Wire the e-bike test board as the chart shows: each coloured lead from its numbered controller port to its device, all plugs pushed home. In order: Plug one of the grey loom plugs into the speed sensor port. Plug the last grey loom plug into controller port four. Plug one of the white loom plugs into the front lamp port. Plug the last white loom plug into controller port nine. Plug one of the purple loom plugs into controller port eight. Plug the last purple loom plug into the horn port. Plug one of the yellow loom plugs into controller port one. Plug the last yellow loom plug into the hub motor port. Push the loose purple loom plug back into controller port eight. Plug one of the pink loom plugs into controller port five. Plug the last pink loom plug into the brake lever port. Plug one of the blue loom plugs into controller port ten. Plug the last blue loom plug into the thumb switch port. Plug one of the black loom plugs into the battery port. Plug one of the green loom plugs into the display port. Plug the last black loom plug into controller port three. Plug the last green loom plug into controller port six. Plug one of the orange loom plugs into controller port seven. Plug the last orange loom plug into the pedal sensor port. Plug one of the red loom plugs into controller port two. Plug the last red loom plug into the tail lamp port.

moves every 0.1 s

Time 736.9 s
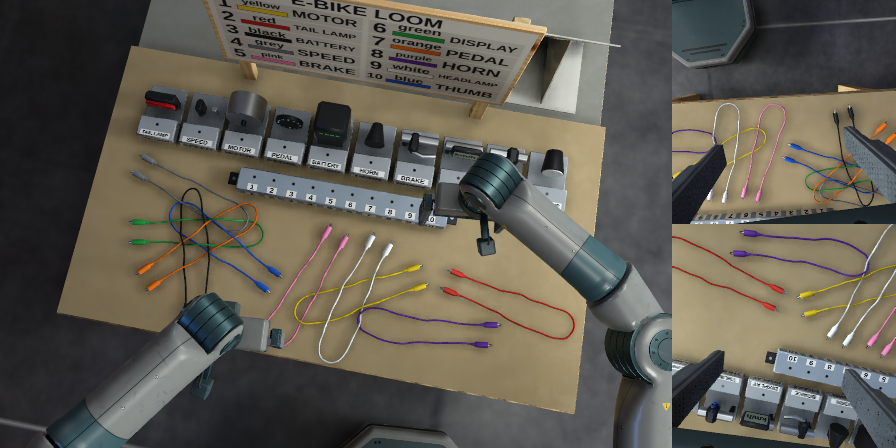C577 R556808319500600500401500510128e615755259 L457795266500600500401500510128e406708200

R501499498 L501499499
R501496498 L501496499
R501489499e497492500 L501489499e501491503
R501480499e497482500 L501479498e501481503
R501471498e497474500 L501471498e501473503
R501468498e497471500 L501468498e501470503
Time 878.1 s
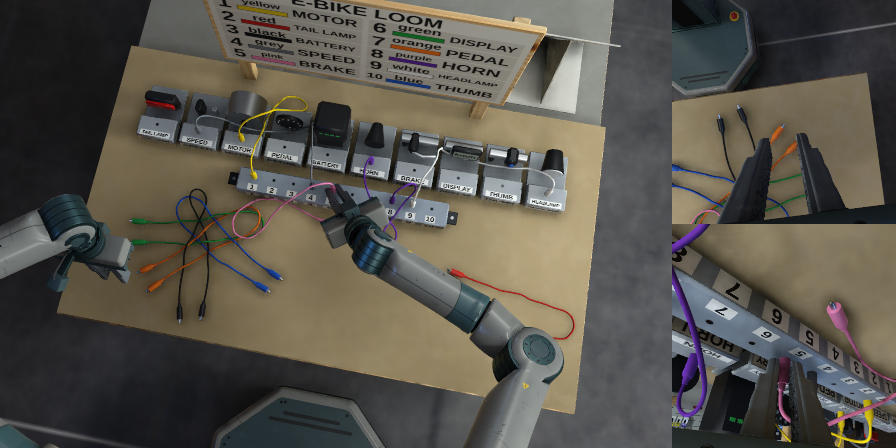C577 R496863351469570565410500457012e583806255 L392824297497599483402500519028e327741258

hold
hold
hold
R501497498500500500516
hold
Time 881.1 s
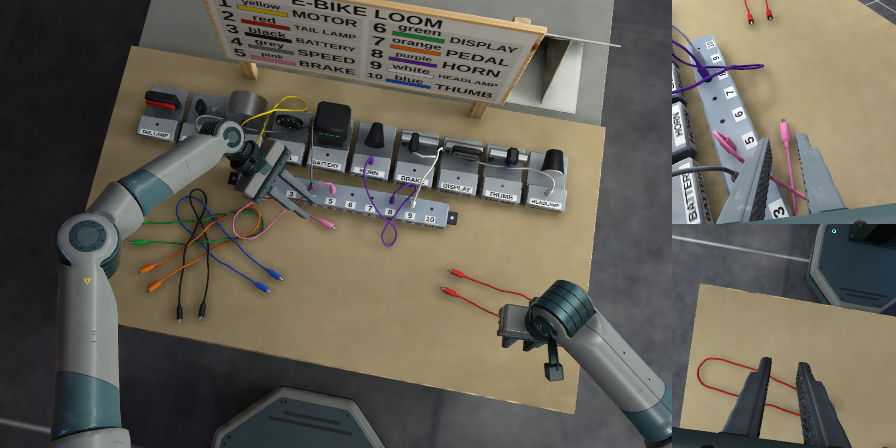C577 R584824263497599485401500517028e634766206 L484860339561570464450500414028e394780300

R521499479
R508499490498501500500
hold
hold
R499499499
hold
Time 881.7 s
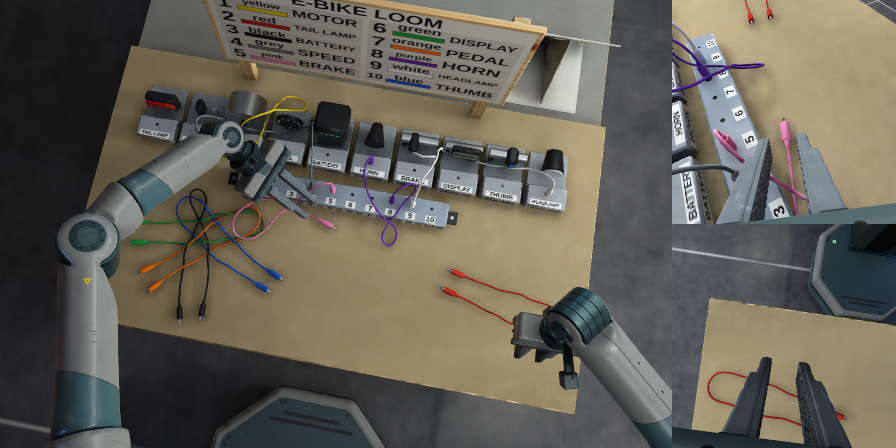C577 R588824260497598483402500518028e636765200 L484861339561570464450500413028e394780300

L499499499
R498499499
R497499500
hold
hold
hold
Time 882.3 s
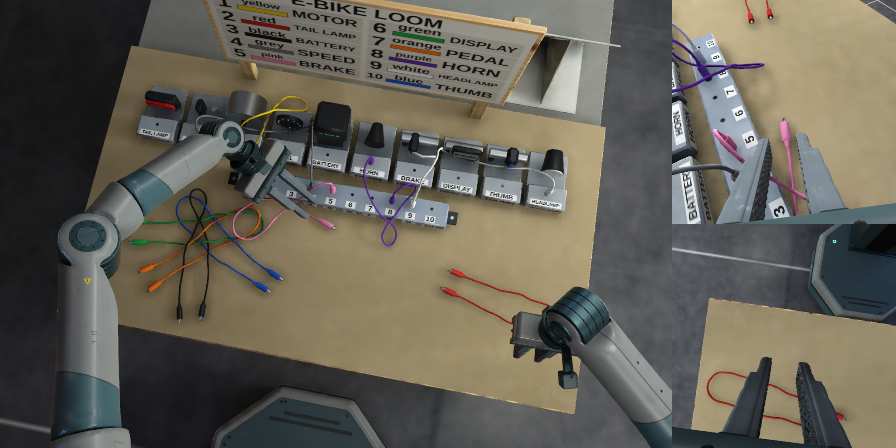C577 R588824260497598483402500518028e635765200 L484861339561571464450500413028e394780300

hold
L508508493
L517517487501499500500
L523524482
L522525483
L516523487
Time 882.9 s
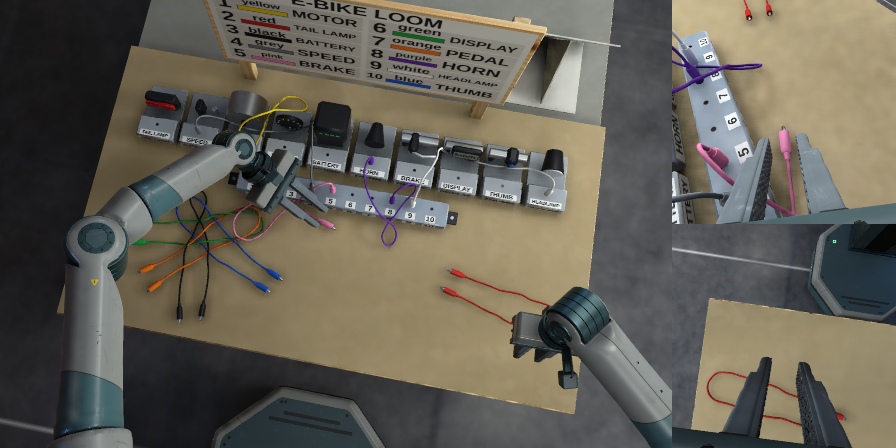C577 R588824260497598483402500518028e635765200 L490867335561571465450500413028e397784300

L510519492
L504511496
hold
hold
L499500499500500500472
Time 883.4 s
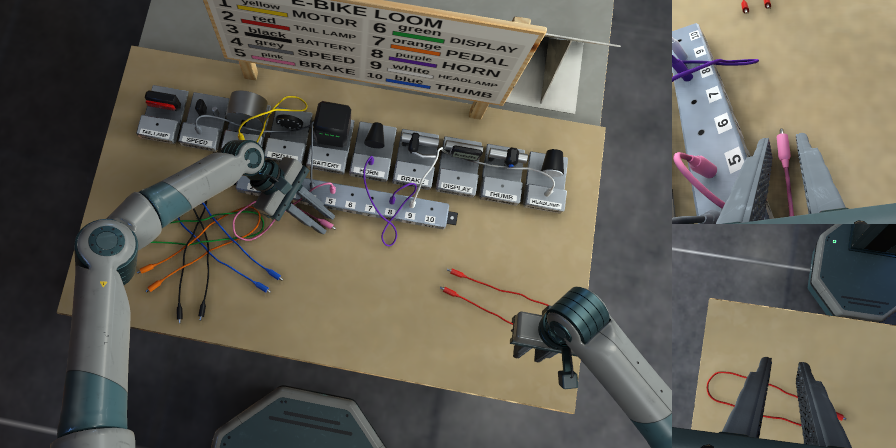C577 R588824260497598483402500518028e635765200 L492872333561571465451500413028e399787299

hold
hold
hold
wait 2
L502484500501502502500e507485505
L505468502503504504500e511471510
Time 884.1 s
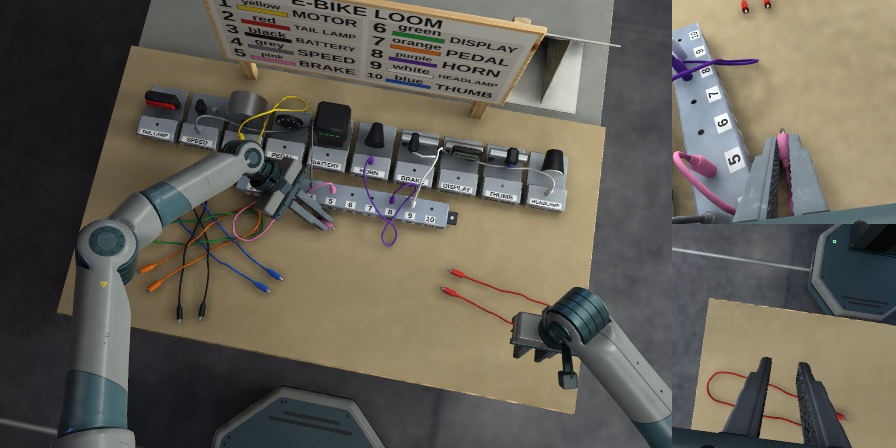C577 R588824260497598483402500518028e635765200 L492872333561571465450500413012e399787299

L509449504507511509500
L509440505511518515500
L510437504515523519500
L507438505518526520500
L506441504520527520500e550434503
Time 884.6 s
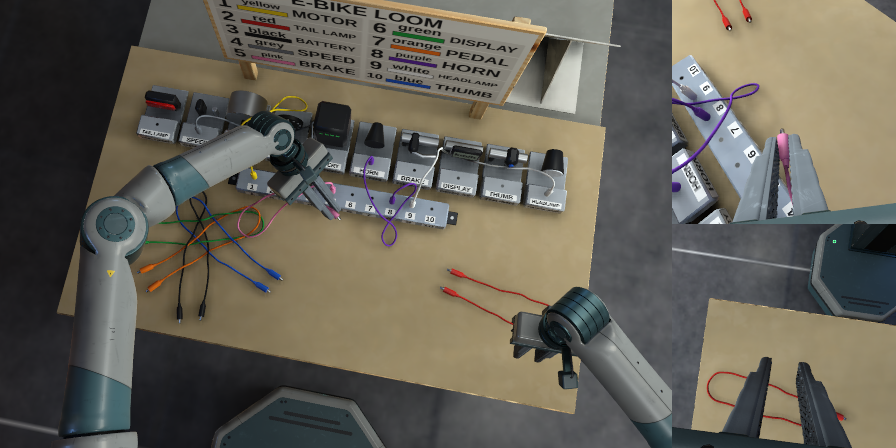C577 R588824260497598483402500518028e635765200 L497850335538586465432501427012e410764304

L506445504521528518500e548437498
R498498499 L513454508523527517500
L522464514524527515500
L531475518525527513500
L537484522526528511500
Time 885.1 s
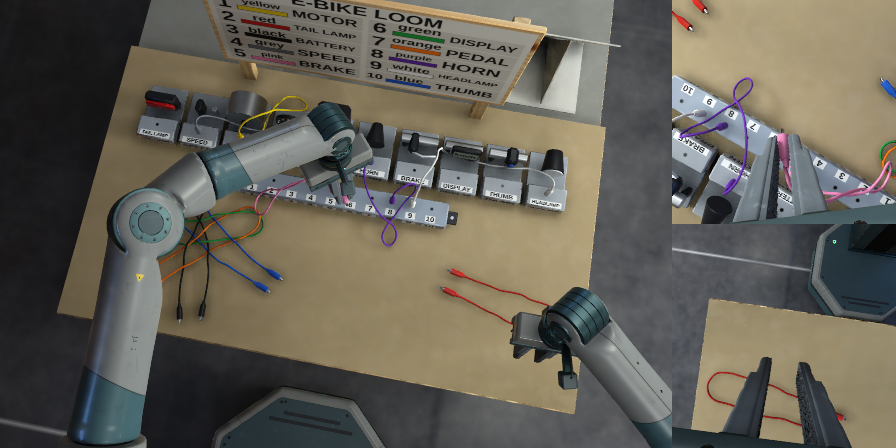C577 R588824260497598483402500518028e635765200 L503832340507599486409501459012e430742302

L540491523527528508500
L541495524528528506500e547488485
L541497524529527503500e540489487
L542499524529527501500e533490487
L543501525529528499500e523501492
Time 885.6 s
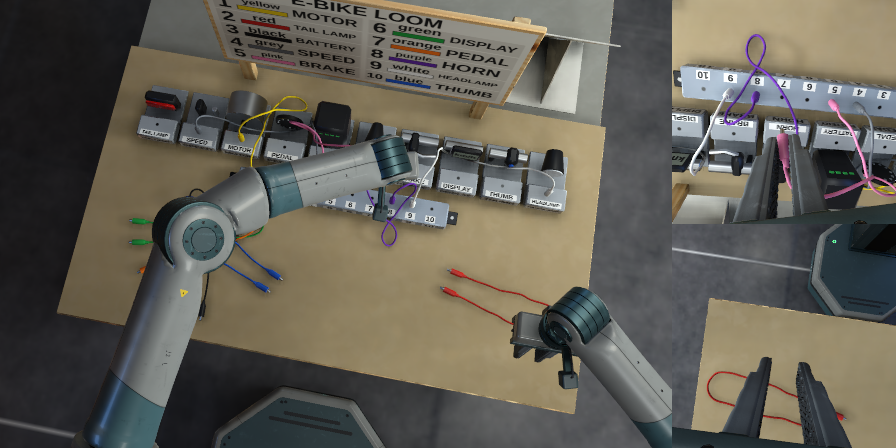C577 R588824260497598483402500518028e635765200 L520830350499597524400500496012e448736297

L544504525529528497500e514512497
L545512524528528494500e505527503
L543522522527527492500e502535505
L535537518525526490500
L525550512523524490500
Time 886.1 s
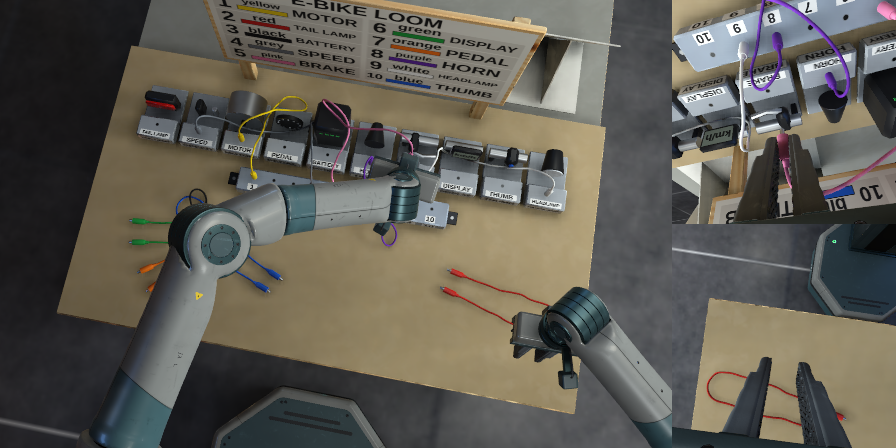C577 R588824260497598483402500518028e635765200 L537836360519581556406499533012e452744297

Re500501500 L515556506516518492500e490560507
L508556502509511495500e491567504
Re500498502 L503546501e492561500
L500536501e497549498
L498521500e498528497
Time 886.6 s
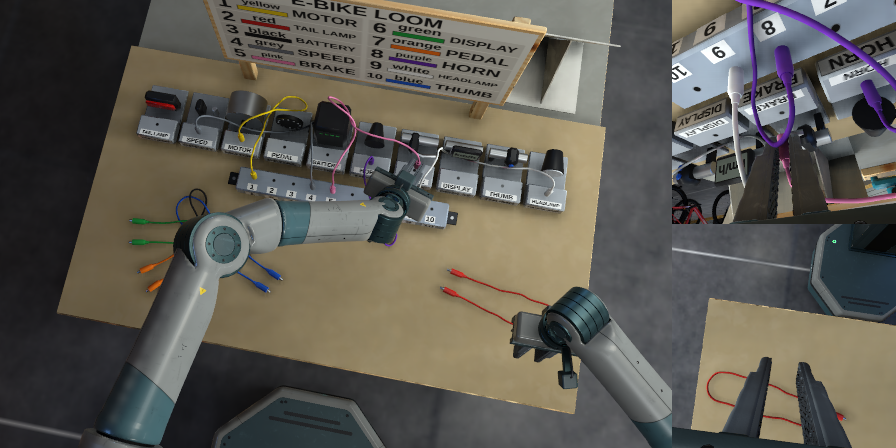C577 R588824260497598483402500518028e635765200 L542856363534571562412500548012e448766299

L498511499500500499500
L498503499
hold
hold
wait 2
L498499499
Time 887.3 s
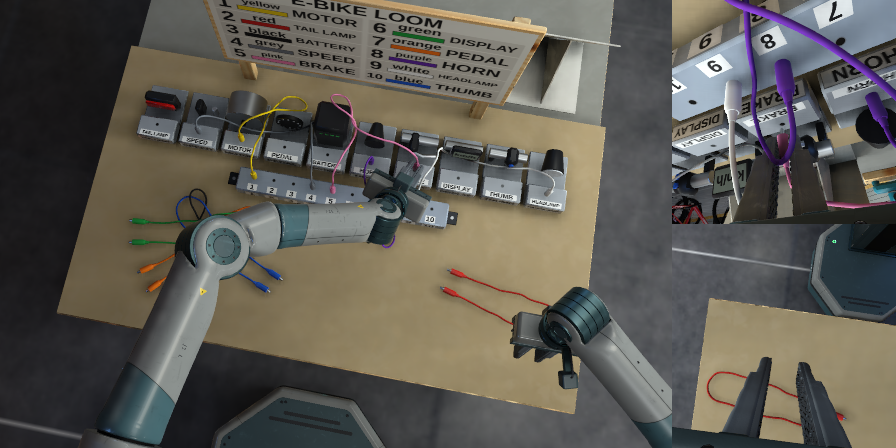C577 R588824260497598483402500518028e635764200 L542859363534571562412500548012e448770298

L496499498
hold
hold
hold
hold
L500500500
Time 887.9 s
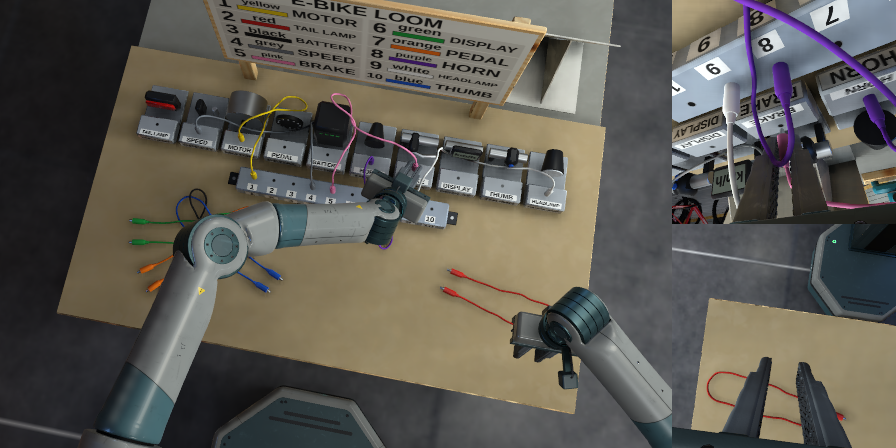C577 R588824260497598483402500518028e635764200 L541860363534571562412500548012e447769299

L501502500
L501505500
L500509499
L499513499
L499516498
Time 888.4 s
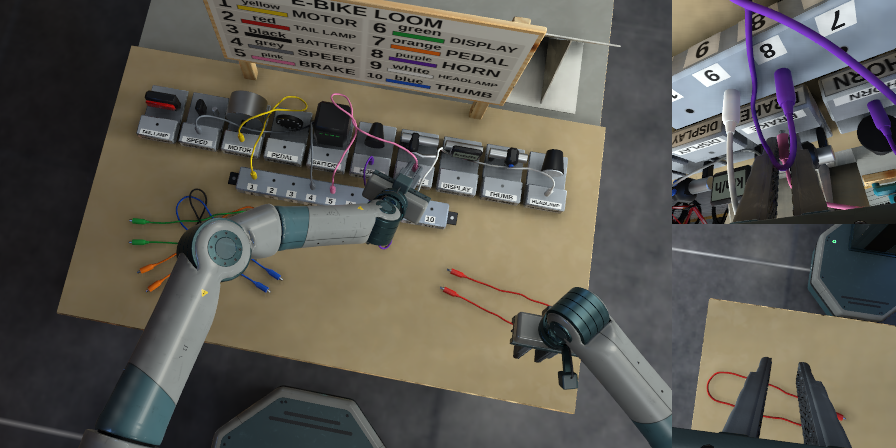C577 R588824260497598483402500518028e635764200 L542862363534570562412500548012e448772298

L498514498
hold
L499503499
L499497499
L499496499
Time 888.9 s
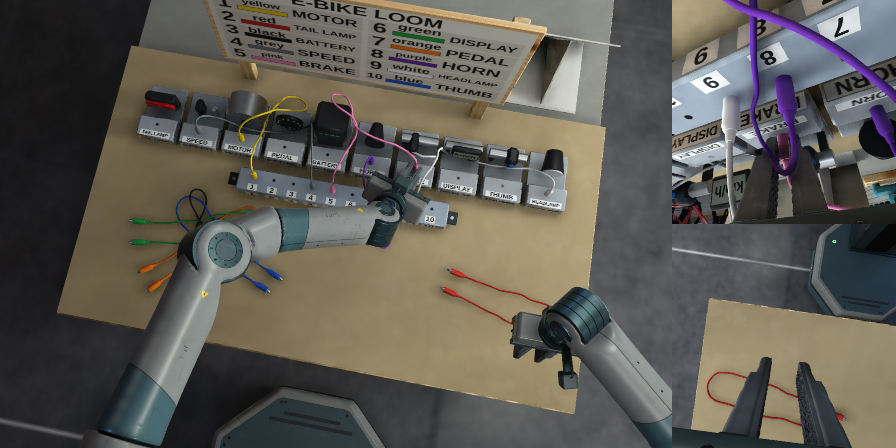C577 R588824260497598483402500518028e635764200 L542863363534570562412500548012e448774298

hold
hold
hold
L499496499501500500517
hold
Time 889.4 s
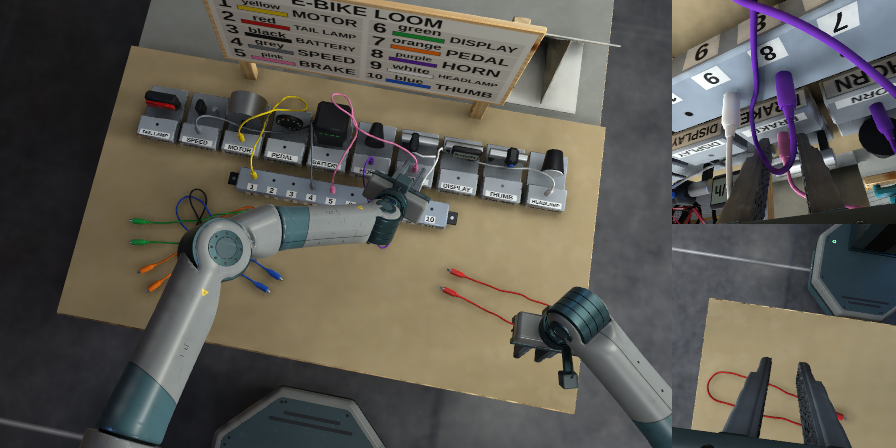C577 R588824260497598483402500518028e635764200 L542863363534571562412500548028e448773298

L498498498
hold
L495492493e497492502
L489478482e487478507
L482462470e476464511
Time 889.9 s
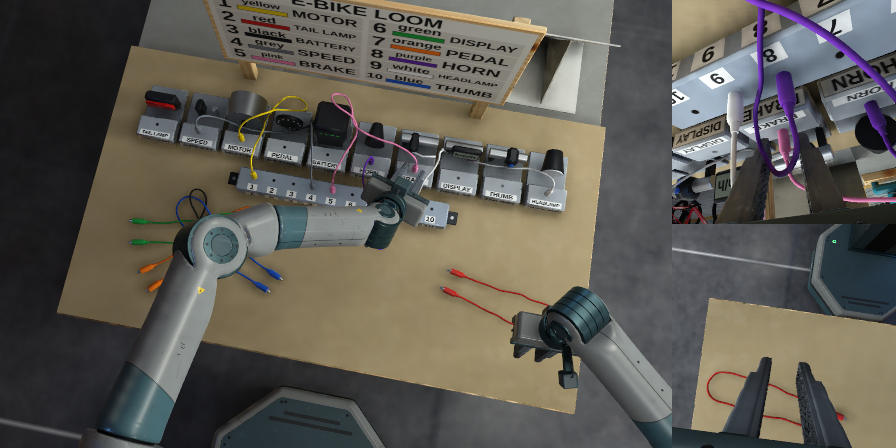C577 R588824260497598483402500518028e635764200 L540859360534570563412500548029e446770299

L476449459e468456513
Re500500502 L472442453497498501500e470448511
L469440450492493504500e478443505
L465444451485486507500e487441500
L459454453479480509500e493448497
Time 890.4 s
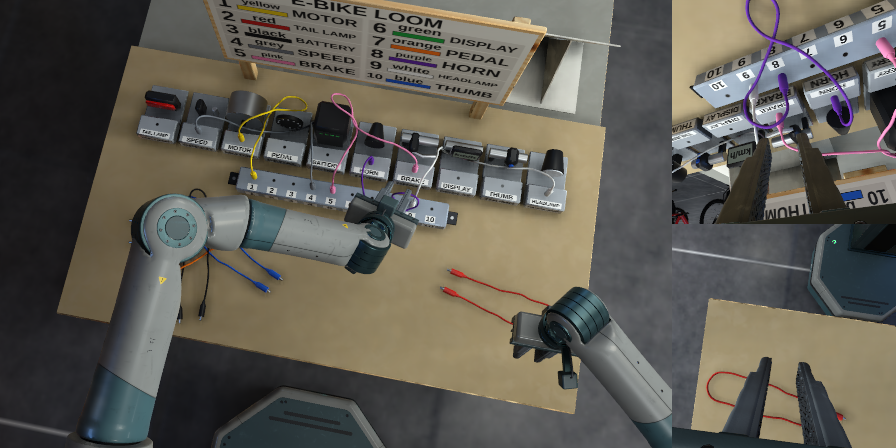C577 R588824260497598483402500518028e635764200 L529837342526577559408501540029e435749302

L452468457473476510500e492460497
L447481463470474509500
L445494469468473507500
L445504475468473504500
L446511480468473502500
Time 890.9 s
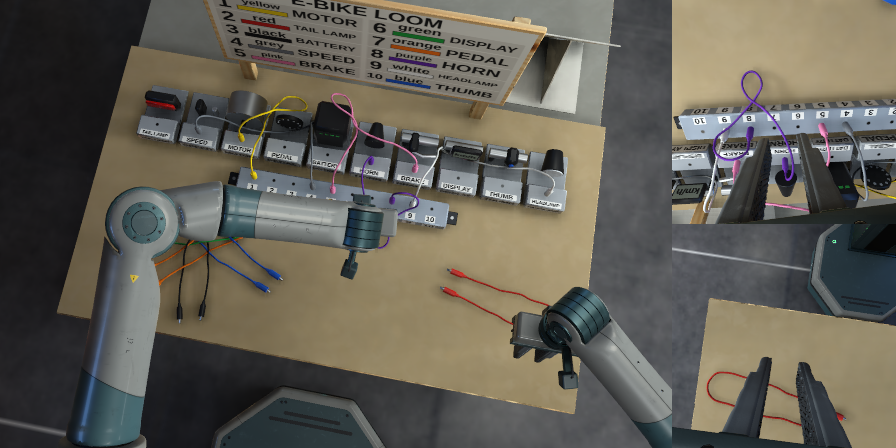C577 R588824260497598483402500518028e635764200 L509832329502596528400501505029e428739302

L448515483468473500500
L449516484468473497500e458528506
L450516485468473495500
L449516485469473492500
L449516486470473490500
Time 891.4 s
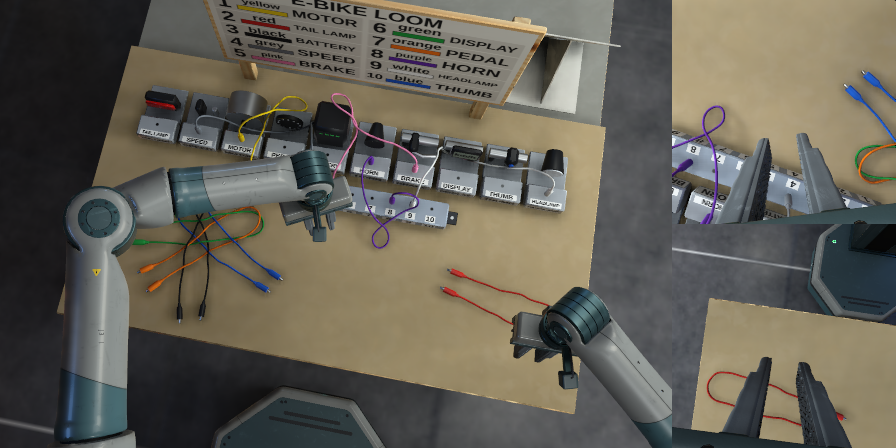C577 R588824260497598483402500518028e636764200 L489839323506599485406501467029e409750304

L448517486471473488500
L448517486472473486500
L446518485474473483500e423543480
L444519484475472481500e418544471
L443522483477473480500e418545463
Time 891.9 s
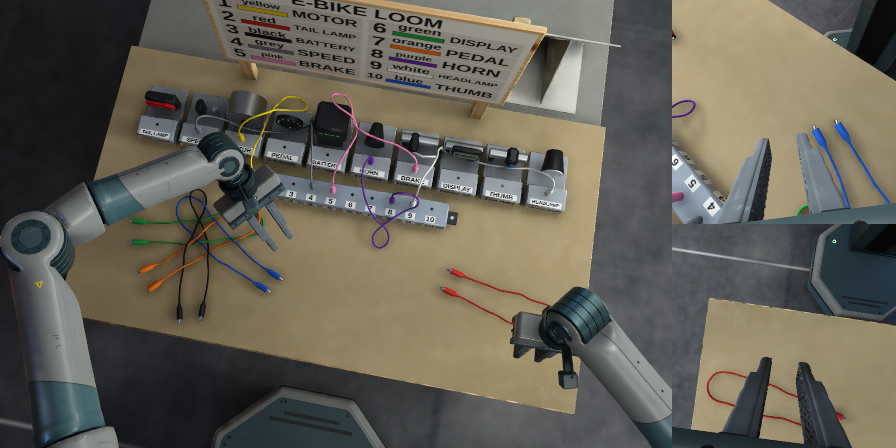C577 R588824260497598483402500518028e636764200 L467847317538583459425501434029e378767298

L444528482479474479500e424548457
L454533482483478481500
L471538484488483485500
L487533488492489490500
L497522493
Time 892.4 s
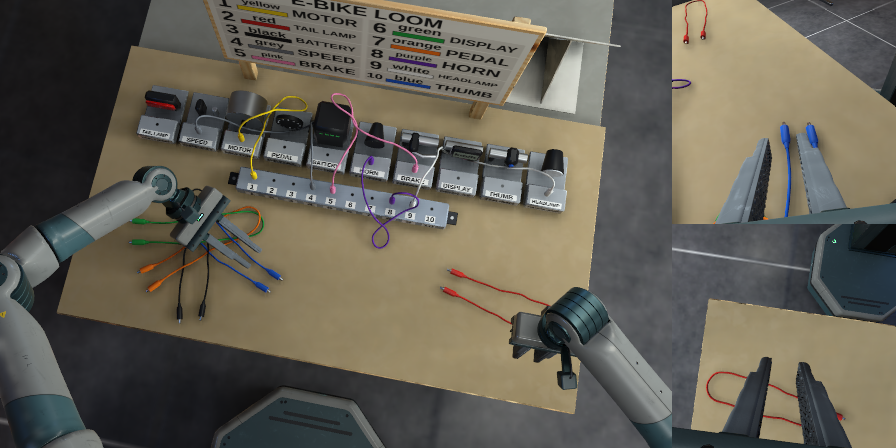C577 R587824260497598483402500518028e636764200 L453860311565563457445500417029e355784283

hold
hold
hold
hold
L509506492
L519513485500501500500
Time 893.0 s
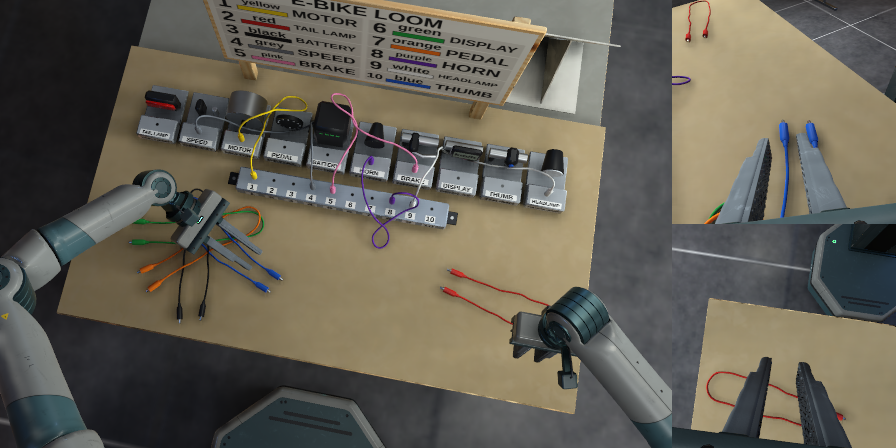C577 R588824260497598483402500518028e635764200 L454862311566562458446500416029e355787282

L526520480500502500500
L526522481
L519521486
L512518491e512509504
L505511495e508505503
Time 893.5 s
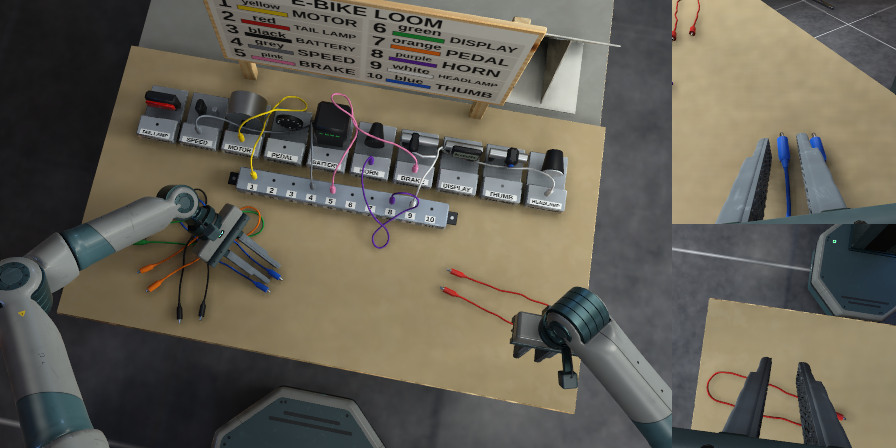C577 R588824260497598483402500518028e635764200 L463870304565562456444500417029e360792283

hold
L500501498
L500500499501500500471
hold
hold
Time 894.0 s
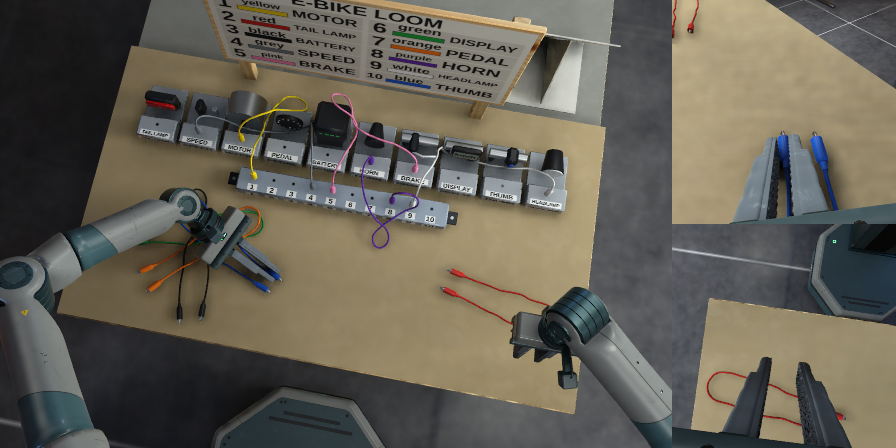C577 R588824260497598483402500518028e636764200 L464872304566562457445501417012e361792284

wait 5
L500500499
hold
hold
L500483500500501500500
L498465501501502501500
L492444505503505504500
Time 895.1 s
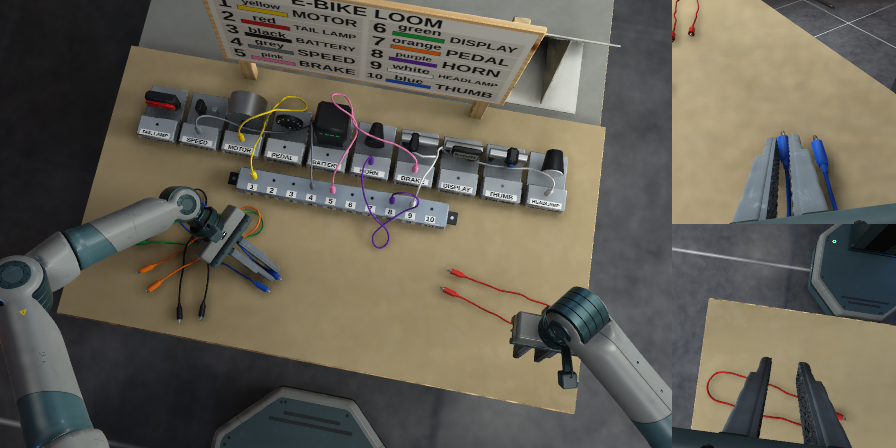C577 R588824260497598483402500518028e635764200 L464868304565562456444500417012e360790284

L484433508505509507500e495453512
L474427513508514510500e497444513
L466425518510517512500e502441514
L459425523512520513500e504440512
L454426526514521514500
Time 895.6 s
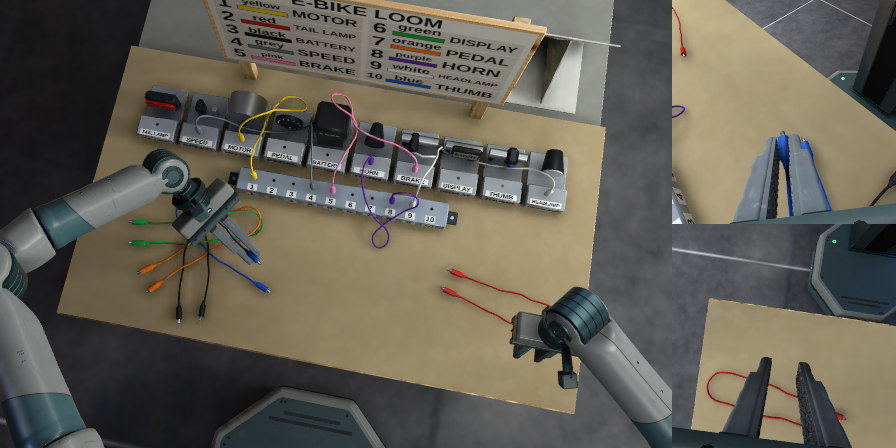C577 R588824260497598483402500518028e636764200 L454840310548575454430501428012e357769288

L452427528516523514500
L451427528518524514500
L450427528520525514500
L451426528522526513500e501447496
L454423526523527512500e499446492
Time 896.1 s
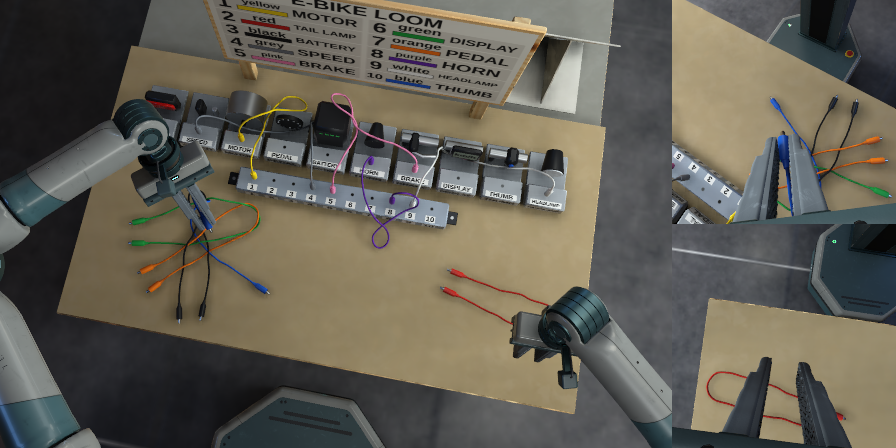C577 R588824260497598483402500518028e636764200 L435811322520592465411502455012e357747288

L459420523524527510500e497448489
L467417518525527508500e494451485
L475414513526527506500
L484411507526526504500
L491409503525526502500
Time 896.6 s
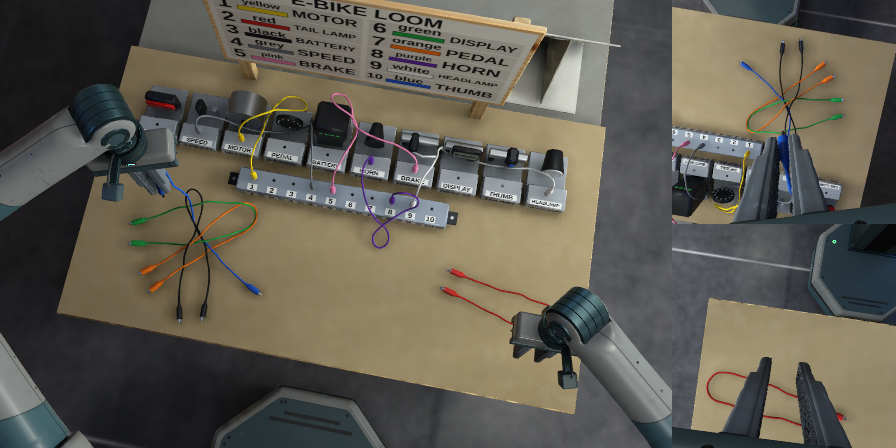C577 R588824260497598483402500518028e636764200 L422782329502600492401501487012e354728282

L496409501524525500500
L499409499523524499500e492466479
L502409497523523497500e492468478
L505409493522522495500e493470479
L514413484520521494500e496473481
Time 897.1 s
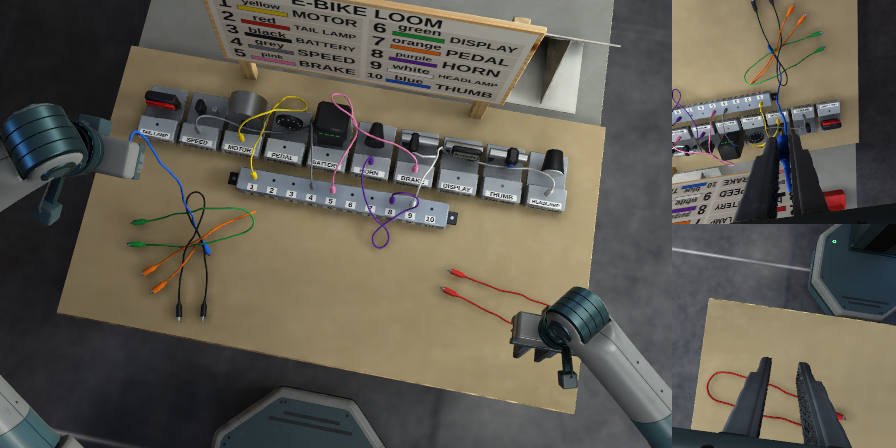C577 R588824260497598483402500518028e635764200 L422745329506597524402500522012e350714273

L523420474518520494500
L534434465516517494500
L538450461513514494500
L530470469508510496500
L517485482
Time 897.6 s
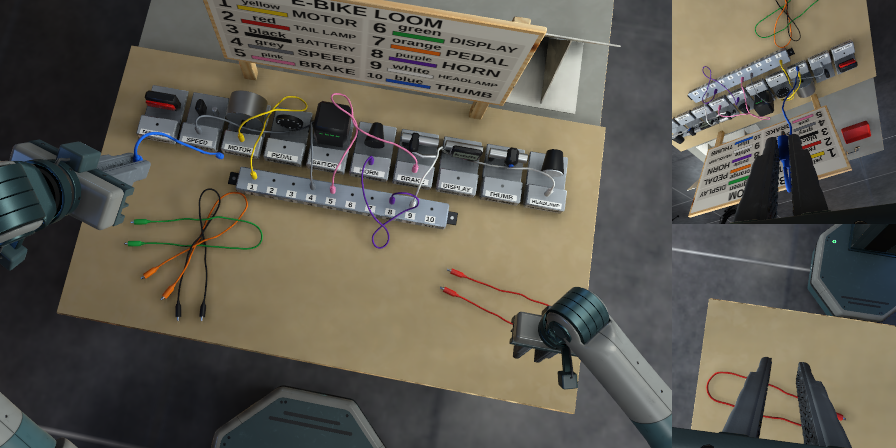C577 R588824260497598483402500518028e635764200 L434716317522587544411499546012e351705268

hold
L500498498
hold
hold
hold
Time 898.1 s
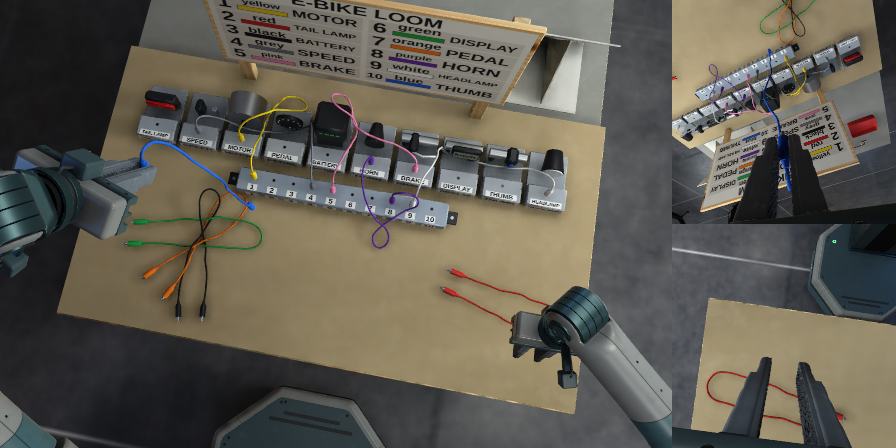C577 R588824260497598483402500518028e635764200 L435715316524587543412500548012e352704268

hold
L499499497
hold
hold
hold
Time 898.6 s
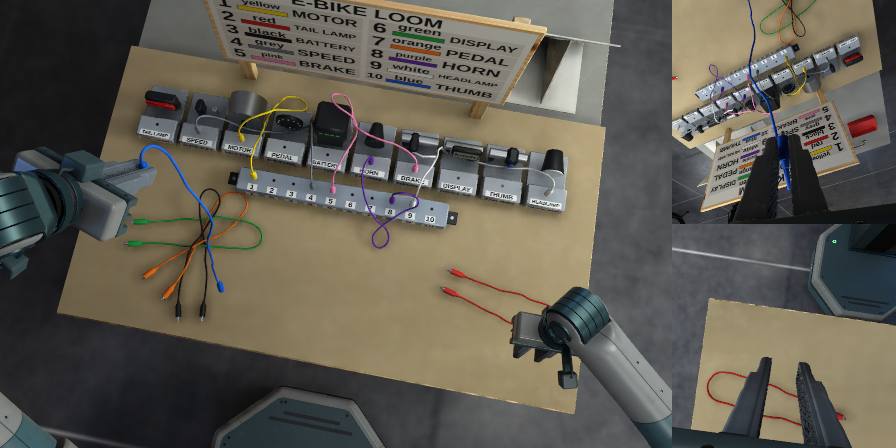C577 R588824260497598483402500518028e635764200 L436715315524587544412500548012e352704268

hold
hold
hold
hold
L513502478501500499500
